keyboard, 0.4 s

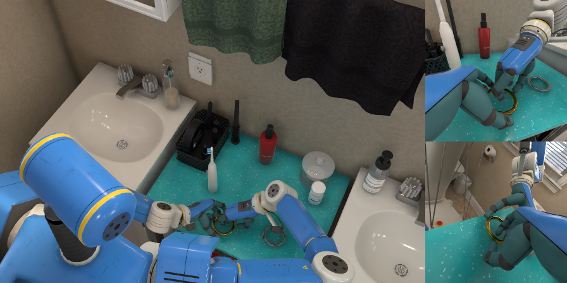R 43 1423 626, -15 99 -3, -99 -15 7, 10, tips 18 28 107, 18 64 108, 6 43 68. L 10 1411 627, 63 73 -28, -41 0 -91, 46, tips 15 -5 125, 15 -88 125, 6 -44 65. Camera 2207, -1 83 55, 100 1 0

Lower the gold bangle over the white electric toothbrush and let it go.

R> d5 r22 x2 thumb 0 1 0 index 0 -2 0 middle 0 1 4 L> x14
